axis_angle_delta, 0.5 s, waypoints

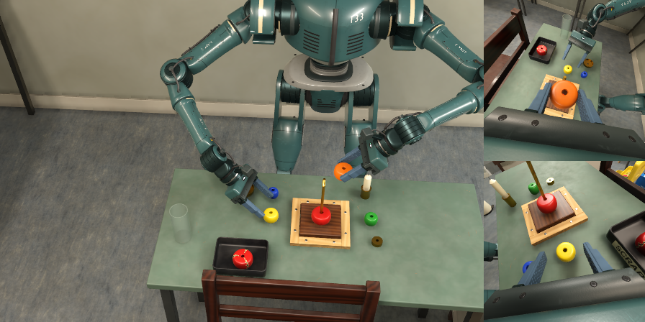R 493 -175 63, 18 71 -68, 97 -25 0, 71. L 500 45 237, 8 -73 -68, -99 -11 -1, 49. Base. Camera 1668 -62 1464, -69 -10 -72, -11 99 -3

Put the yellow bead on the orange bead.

right position: 0.0 0.0 0.0
left position: 0.6 -4.7 -0.5; gripper: 3.9
base: 0.0 0.0 0.0
